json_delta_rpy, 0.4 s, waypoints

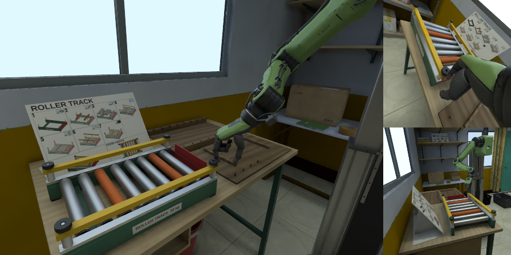R 292 -440 134, -1 2 -100, 49 -87 -2, 23, tips 15 20 124, 14 72 125, 7 44 74, -10 40 66. Base. Camera 821 -191 445, -75 -56 -34, -61 79 4

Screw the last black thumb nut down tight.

{"arm": {"position": {"x": 23.8, "y": 5.0, "z": -0.9}, "rotation": {"roll": 0.2, "pitch": -0.1, "yaw": 0.9}, "grip": 0.23, "thumb": {"thumb_x": 0.1, "thumb_y": 0.5, "thumb_z": 0.0}, "index": {"index_x": 1.9, "index_y": -1.0, "index_z": -0.3}, "middle": {"middle_x": 0.0, "middle_y": 0.1, "middle_z": 0.2}, "ring": {"ring_x": 0.0, "ring_y": 0.0, "ring_z": 0.1}}, "base": {"forward": 0.1, "left": 0.0, "turn_left": 0.1}}
